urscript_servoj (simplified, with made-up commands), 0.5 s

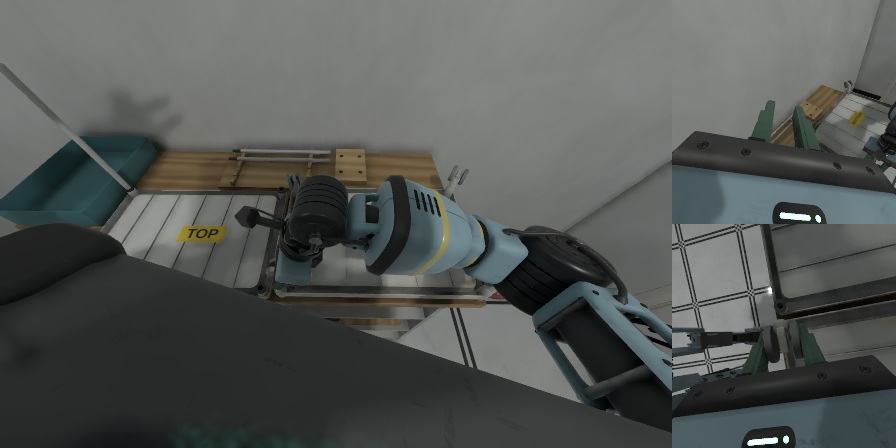R joints 92 -2 -82 103 -106 77 -6, 300 179 114, -14 42 -90, 95 31 0, 38. L joints 61 88 22 115 -75 75 -15, 398 408 557, 87 -37 -34, -49 -75 -43, 26. Torso joints 441. Base. Head 17 54. Camera 164 21 524, 56 17 -81, 29 -96 0
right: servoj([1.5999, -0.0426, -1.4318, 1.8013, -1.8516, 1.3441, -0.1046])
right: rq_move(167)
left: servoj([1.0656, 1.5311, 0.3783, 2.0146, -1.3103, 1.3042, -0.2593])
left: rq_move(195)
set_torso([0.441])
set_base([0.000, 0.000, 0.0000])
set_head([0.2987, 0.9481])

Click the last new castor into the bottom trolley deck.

right: servoj([1.5518, -0.0321, -1.4809, 1.7784, -1.9007, 1.2981, -0.1308])
right: rq_move(190)
set_head([0.2973, 0.9481])
